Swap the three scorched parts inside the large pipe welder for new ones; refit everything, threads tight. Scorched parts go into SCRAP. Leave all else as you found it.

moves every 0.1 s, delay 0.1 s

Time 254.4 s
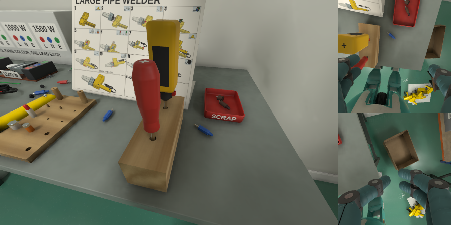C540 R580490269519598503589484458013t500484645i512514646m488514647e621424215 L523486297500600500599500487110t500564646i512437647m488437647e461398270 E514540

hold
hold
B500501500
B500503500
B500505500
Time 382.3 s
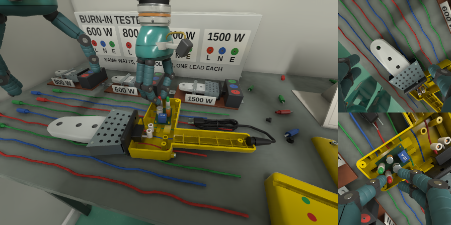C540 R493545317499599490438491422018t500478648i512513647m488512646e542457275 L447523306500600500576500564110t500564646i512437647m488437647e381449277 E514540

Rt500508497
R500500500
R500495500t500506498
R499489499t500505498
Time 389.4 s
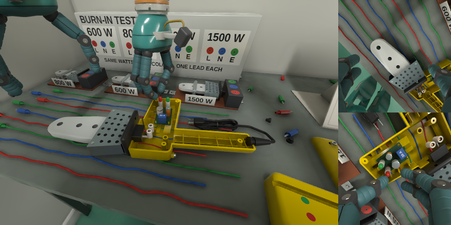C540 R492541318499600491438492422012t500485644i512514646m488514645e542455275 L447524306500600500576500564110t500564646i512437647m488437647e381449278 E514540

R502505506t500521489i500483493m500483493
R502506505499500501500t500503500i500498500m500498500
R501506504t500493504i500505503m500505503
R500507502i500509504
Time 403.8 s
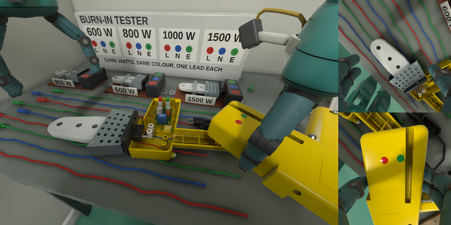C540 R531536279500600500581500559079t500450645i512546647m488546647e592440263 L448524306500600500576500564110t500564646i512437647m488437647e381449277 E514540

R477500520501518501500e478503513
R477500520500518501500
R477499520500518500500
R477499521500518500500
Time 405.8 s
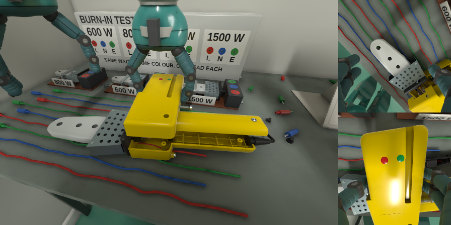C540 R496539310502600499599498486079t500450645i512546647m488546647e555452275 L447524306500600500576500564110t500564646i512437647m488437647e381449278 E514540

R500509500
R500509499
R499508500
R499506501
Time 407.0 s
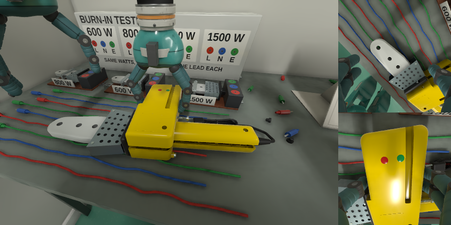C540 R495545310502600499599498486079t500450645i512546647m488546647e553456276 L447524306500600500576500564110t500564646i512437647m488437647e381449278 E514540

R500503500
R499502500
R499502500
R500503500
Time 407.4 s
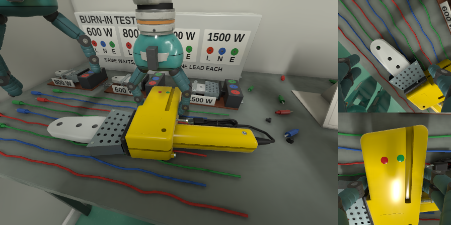C540 R495546310502600499599498485079t500450645i512546647m488546647e553457276 L447524306500600500576500564110t500564646i512437647m488437647e381449278 E514540

R501503500
R501503499
R501503499
R501504499
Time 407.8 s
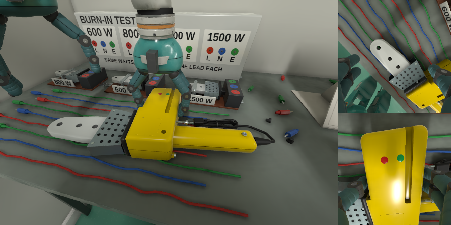C540 R495548310502600499599498485079t500450645i512546647m488546647e553458276 L447524306500600500576500564110t500564646i512437647m488437647e381449277 E514540

R501505499
R502507499
R502508499
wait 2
R502509498e500502500
R503510498e500503500
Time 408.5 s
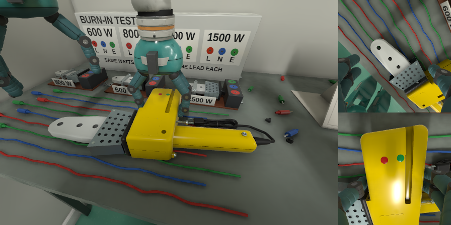C540 R495548310502600500599498485079t500450645i512546647m488546647e552458276 L447524306500600500576500564110t500564646i512437647m488437647e381449278 E514540

R503511498i500460491m500461491e501505500
R503512498
R503512497
R503513497499500500500
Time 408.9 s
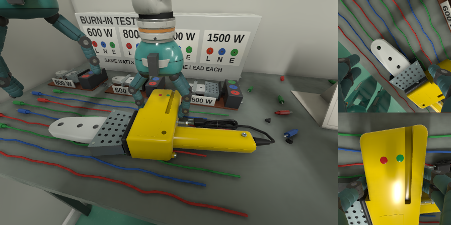C540 R496549310502600500599498485079t500449644i512545646m488545646e552458276 L447524306500600500576500564110t500564646i512437647m488437647e381450278 E514540

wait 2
R502510498
R502507498
R501504499
R500502500
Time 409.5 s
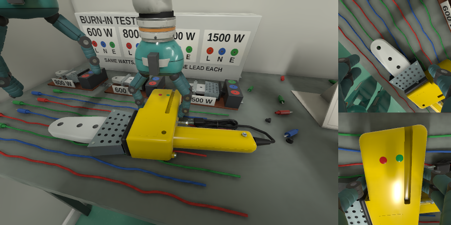C540 R496548310502600499599498485079t500449645i512545646m488545646e553458276 L447524306500600500576500564110t500564646i512437647m488437647e381450278 E514540

R498501500500501500500
R496500500500502500500
R493500499500503501500
R491500499500504501500
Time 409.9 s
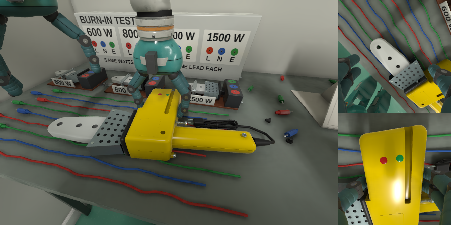C540 R494548310502600499598498483079t500449645i512545646m488545646e551458276 L447524306500600500576500564110t500564646i512437647m488437647e381449277 E514540

R490500500499505500500
R490500500499505501500
R491500500500505501500
R491500499500504500500
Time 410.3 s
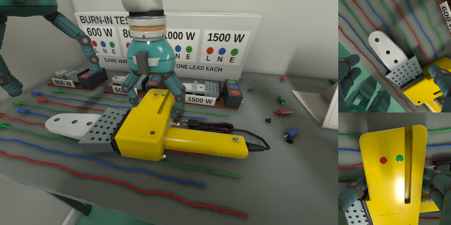C540 R491548309502600499597498476079t500449645i512545646m488545646e548459276 L448524306500600500576500564110t500564646i512437647m488437647e381449277 E514540

R491500499500504500500
R491500500500504501500
R494500500500503501500
hold
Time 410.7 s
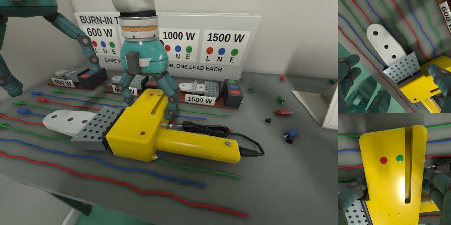C540 R488548309502600499596498472079t500449645i512545646m488545646e546459276 L447524306500600500576500564110t500564646i512437647m488437647e381449277 E514540

hold
Rt500526498i500480498m500480498
R500500500t500501500i500500501m500500501
Rt500499500i500501500m500501500
Rt500497500i500502500m500502500
Rt500497500i500503500m500503500
Rt500494500i500507500m500508500
Ri500508500m500509500
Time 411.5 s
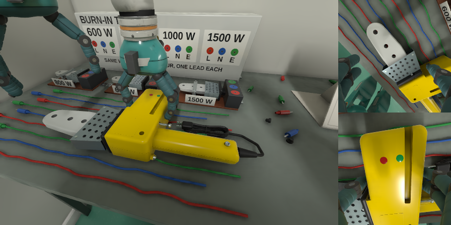C540 R488548309502600499596498472087t500445645i512549647m488549647e546459275 L447524306500600500576500564110t500564646i512437647m488437647e381449277 E514540

Rt500497501i500506500m500506500
Rt500500501
hold
hold
R500500500t500501500
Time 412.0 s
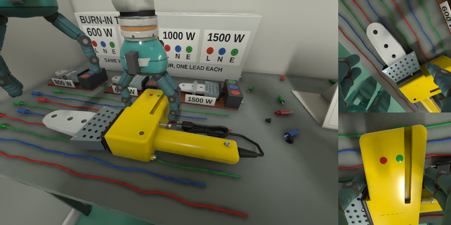C540 R488548309501600499596498472096t500443645i512556647m488556647e546459276 L447524306500600500576500564110t500564646i512437647m488437647e381449277 E514540

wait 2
R500493500
R500482500t500501500
R503475499500501500500t500509500i500491500m500491500
R508473498500503500500t500512500i500489500m500488500
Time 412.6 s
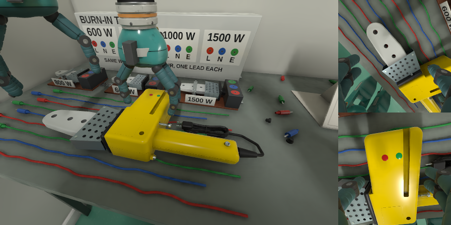C540 R489540309501600499596498470088t500447646i512552647m488552647e548454275 L447524306500600500576500564110t500564646i512437647m488437647e381449277 E514540

R518472495500507500500i500489500m500488500
R531470492500512500500t500506500i500490500m500490500
R540470489500515500500t500504500i500495500m500495500
R543470488500515500500t500504500i500496500m500496500
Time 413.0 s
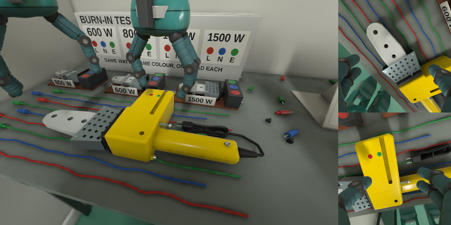C540 R501528306501600499590499456070t500455646i512542647m488542647e562443273 L448524306500600500576500564110t500564646i512437647m488437647e381449277 E514540

R543470488499516500500t500499500i500495500m500495500e539470484
R542470489499516500500t500517498i500482498m500483498
R542469489500516499500t500507499i500495499m500495499
R543469488500516499500t500501500i500503500m500504500
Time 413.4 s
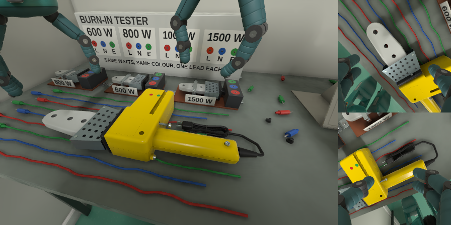C540 R522513300501600500574499433049t500466645i512532646m488532646e579430265 L447524306500600500576500564110t500564646i512437647m488437647e381449277 E514540

R543470488499516500500t500493501
R543471489499516500500
R544473489500516500500i500503500
R545477488500516499500e530487468
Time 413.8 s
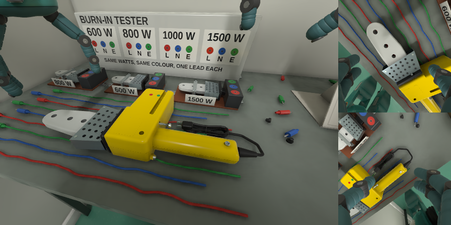C540 R539502296501600500558499418063t500459646i512539647m488540647e596423252 L447524306500600500576500564110t500564646i512437647m488437647e381449277 E514540

R541483489500517499500e524490471
R533490491499518500500e520495476
R530494493500518500500e517497479
R529497493500518500500
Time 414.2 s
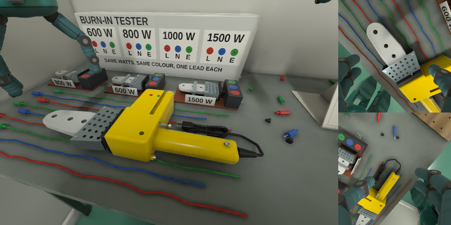C540 R557496291501600499530499405064t500459646i512540647m488540647e605420240 L447524306500600500576500564110t500564646i512437647m488437647e381450278 E514540

R530498492500519500500
R531499492500519500500
R531500492500518500500
R531501492500518499500
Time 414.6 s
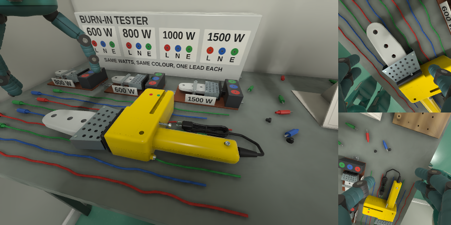C540 R569495288500600500506500400064t500459646i512540647m488540647e613421231 L447524306500600500576500564110t500564646i512437647m488437647e381449277 E514540

R531500492500519499500
R530500492500519500500
R531500492500518500500e509502481
R531500492500518500500
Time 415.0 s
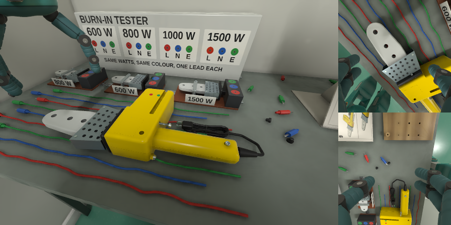C540 R583496285501600499477499403064t500459646i512540647m488540647e619423222 L447524306500600500576500564110t500564646i512437647m488437647e381449277 E514540

R530499492500519500500
R531501492500519500500
R531500492500518500500
R531500492500518500500
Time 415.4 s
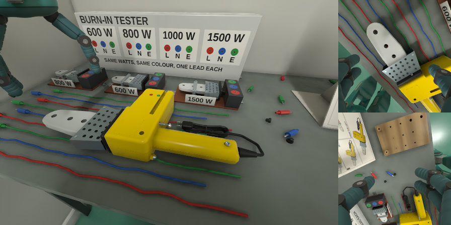C540 R596496281500600499450500413064t500459646i512540647m488540647e623426213 L447524306500600500576500564110t500564646i512437647m488437647e381449277 E514540

R531500492500519500500
R531500492500519500500
R531500492500518500500
R530500491500518500500
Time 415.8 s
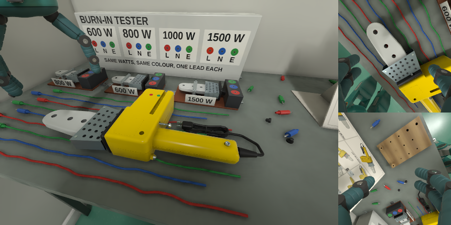C540 R610496278500600499428500431064t500459646i512540647m488540647e626429205 L447524306500600500576500564110t500564646i512437647m488437647e381449277 E514540

R530500492500519499500
R531500492500519499500e502503488
R535500491500518500500e502503488
R540500489500518500500e503506487
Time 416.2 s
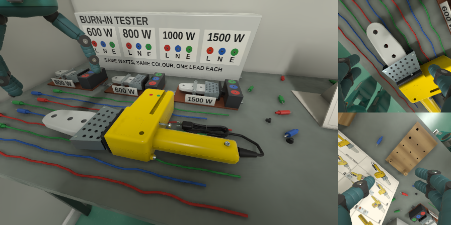C540 R626496273500600499410500457064t500459646i512540647m488540647e627431200 L447524306500600500576500564110t500564646i512437647m488437647e381449277 E514540

R545500488500519500500e503507488
R549500487500519500500e502505491
R550500487500518500500e501503494
R549500487500518500500
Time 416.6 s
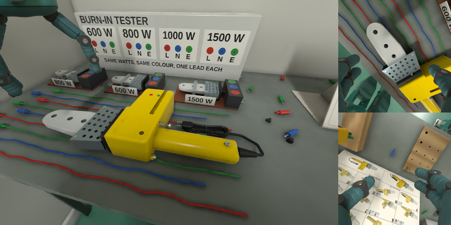C540 R648496268499600500401499485064t500459646i512540647m488540647e628433196 L447524306500600500576500564110t500564646i512437647m488437647e381449277 E514540

R549500487500519499500
R550500487500519499500
R550500487500518499500
R549500486500518500500
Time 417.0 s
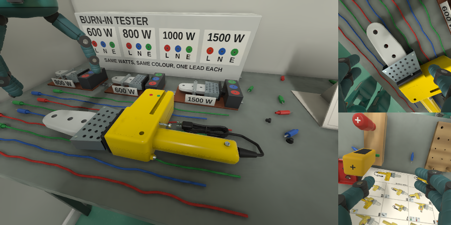C540 R667496263500600500401500510064t500459646i512540647m488540647e629435199 L447524306500600500576500564110t500564646i512437647m488437647e381449277 E514540

R543500488500516500500
R533500491500513499500
R520500495500508499500
R508500498
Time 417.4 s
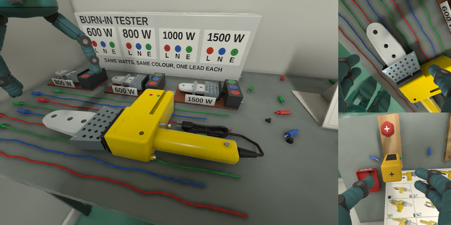C540 R682496258499600500404499529064t500459646i512540647m488540647e629437207 L447524306500600500576500564110t500564646i512437647m488437647e381449277 E514540

R501500500500500499500
hold
hold
R500504501499498500500
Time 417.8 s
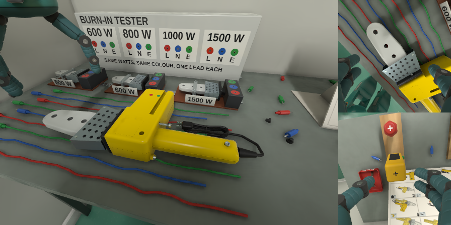C540 R682496259500600500404500529064t500459646i512540647m488540647e629437207 L447524306500600500576500564110t500564646i512437647m488437647e381449277 E514540

R499509502497495500500t500501500i500499500m500499500e499500508
R499516502497494500500t500505499i500496500m500496500e499501508
R499522501t500520496i500485498m500485498
R499526500500499500500t500507499i500495499m500495499
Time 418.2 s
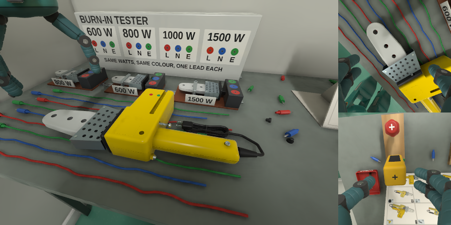C540 R682504259500600497403501523046t500470644i512532646m488532646e628437209 L447524306500600500576500564110t500564646i512437647m488437647e381449277 E514540

R500528500t500519495i500484497m500484497
R500527500t500491502i500505501m500505501
R500525501
R500523500t500487503i500508502m500509502
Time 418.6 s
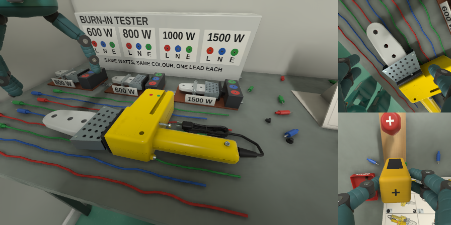C540 R682515259500600496403501523051t500465645i512534646m488534646e629441210 L447524306500600500576500564110t500564646i512437647m488437647e381449277 E514540

R500515500t500494501m500504501
R500507500t500499500i500502500
R500502500
hold
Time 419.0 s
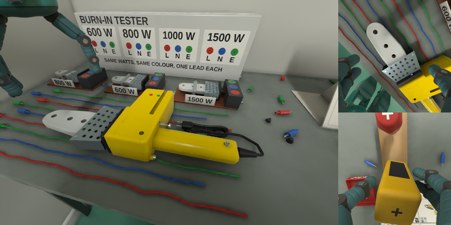C540 R682518259500600497403501523057t500463646i512537647m488536647e630443210 L447524306500600500576500564110t500564646i512437647m488437647e381449277 E514540

hold
Rt500505500i500495500m500495500
hold
Rt500505500i500495500m500495500
Rt500505500i500495500m500494500
Rt500505500i500495500m500494500
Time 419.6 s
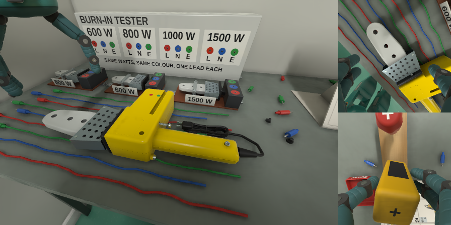C540 R682518259500600497403501523047t500468646i512531647m488531647e630443210 L447524306500600500576500564110t500564646i512437647m488437647e381449277 E514540

Rt500505500i500495500m500494500
Rt500501500i500500499m500494500
Rm500494500
Rm500498500
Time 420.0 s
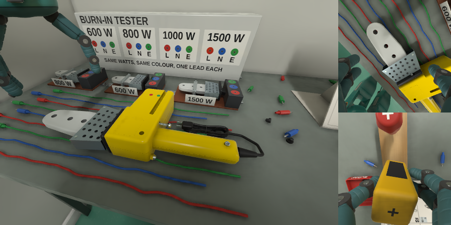C540 R682518259500600497403501523042t500469646i512531646m488525647e630443210 L447524306500600500576500564110t500564646i512437647m488437647e381449277 E514540

Rt500519494i500485497m500487496
Rt500535485i500473492m500475490
Rt500544476i500465487m500466484
R500500500t500542477
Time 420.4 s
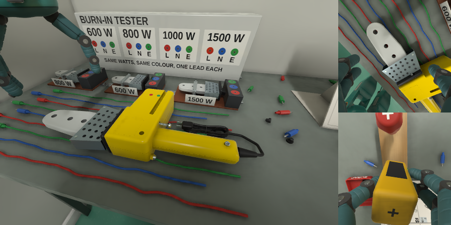C540 R682518259500600497403501523037t500473645i512529646m488524647e630443210 L447524306500600500576500564110t500564646i512437647m488437647e381449277 E514540

hold
hold
R500494500
R500487500
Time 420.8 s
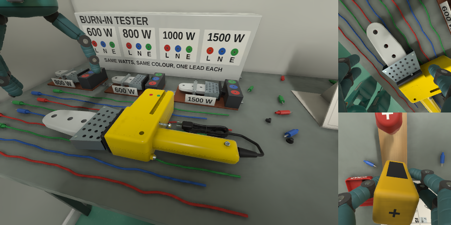C540 R682518259500600497403501523036t500473645i512529646m488524647e630442210 L447524306500600500576500564110t500564646i512437647m488437647e381449277 E514540

R500481500
R500475500
R500470500
R500468500
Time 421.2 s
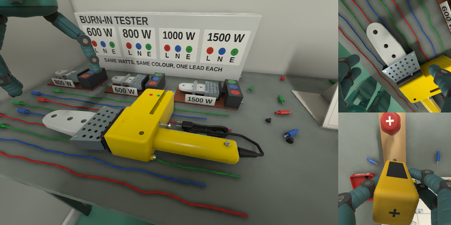C540 R682506259500600497403501523036t500473645i512529646m488524647e629439209 L447524306500600500576500564110t500564646i512437647m488437647e381449277 E514540

R500470500
R500475500
R499485500
hold
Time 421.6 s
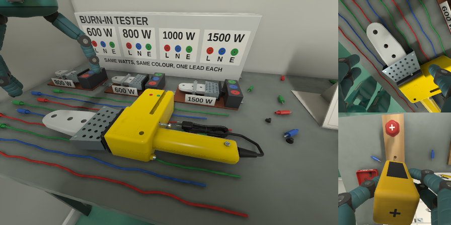C540 R682497259500600497403501523036t500473644i512529646m488524647e628437209 L447524306500600500576500564110t500564646i512437647m488437647e381449277 E514540

R500499500
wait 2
Lt500502500i500498500m500498500
Lt500505500i500494500m500495500
Lt500509500i500491500m500491500
Lt500509500i500491500m500491500
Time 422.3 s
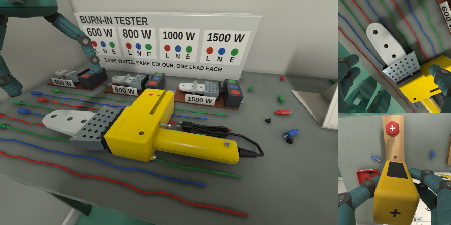C540 R682497259500600497403501523036t500473644i512529646m488524647e628437209 L447524306500600500576500564120t500569646i512432647m488432647e381449277 E514540

hold
Rt500540479m500466484
hold
hold
R485499504500503504500 L514501497500496500500t500495500i500505500m500504500
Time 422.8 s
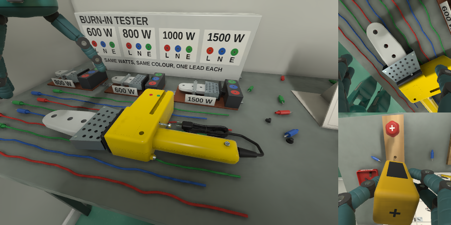C540 R682497259500600497403501523036t500473645i512529646m488524647e628437209 L447524306500600500576500564126t500575645i512426646m488426647e381449277 E514540

R469499508501507508500 L530502493500492500500t500488500i500512500m500512500
R458500511501510510500 L542503491500489500500t500488500i500512500
R452501511501512512500 L549503490500487500500t500490499i500511499m500510499
R449502512500512514500 L552503489500487500500t500493500i500511500m500510500
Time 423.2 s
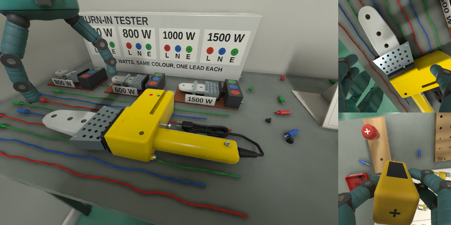C540 R667498263488599498407489534036t500473645i512529646m488524647e629436204 L462525303500600500567500574109t500564646i512438647m488437647e393453288 E514540

R450503512500512514500 L552503489500487500500t500494500i500512500m500511500e547505526
R453504512499512514500 L551503490500486500500t500495500i500512500m500511500e549503522
R457505510499512514500 L551503490500486500500t500494500i500505500m500511500
R463507509498511514500 L551503490500486500500t500493500i500505500m500504500
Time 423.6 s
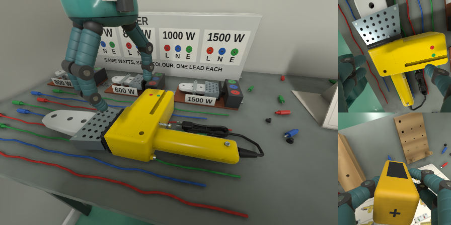C540 R645499268468595501418472551036t500473645i512529646m488524647e629436201 L485526299500600500551500586089t500556646i512451647m488449647e415455299 E514540

R470508508497511515500 L552503491500487500500t500492500i500503500m500504500
R473509508497512515500 L552503491500487499500t500501500i500502500m500501500
R473510507496512515500 L551503491500486499500t500499500i500505500m500505500
R472510506496511515500 L551503491500487500500t500497500i500501500m500501500
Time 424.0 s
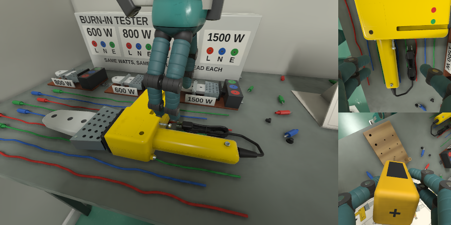C540 R631503271449586504437459566036t500473645i512529646m488524647e630438203 L508528295500600500532500595080t500551646i512454647m488454647e438459302 E514540

R471512507495510515500 L549503492500488500500t500494500m500501500
R466513508495510515500 L540503493500490499500i500502500m500502500
R461514509494509515500e500504508 L529502495500492499500i500499500m500499500
R458514509494509515500e500504511 L515501498t500498500i500502500m500503500
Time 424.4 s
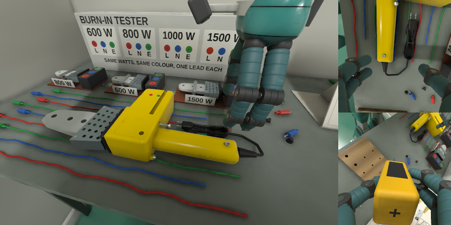C540 R614510275430571507461453579036t500473645i512529646m488524647e630441206 L529529292500600499514501599073t500546646i512456647m488456647e456461300 E514540

R457514510493509515500 Lt500500499i500499500m500499500
R456516510492508515500 L499500500
R455517510493507515500 L499500500501500500500t500501500
R454517510492507516500i500465486
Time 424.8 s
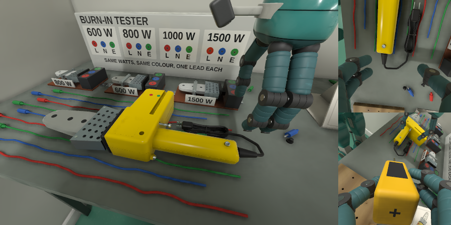C540 R596516279418556509479456587036t500473645i512529646m488524647e630445212 L530529292500600499513501599073t500546645i512456647m488456647e457461300 E514540

R453518510492507516500 L500500500500500500500
R452519510492506515500
R451518510491505515500e495520527
R451519511491504515500e492523529
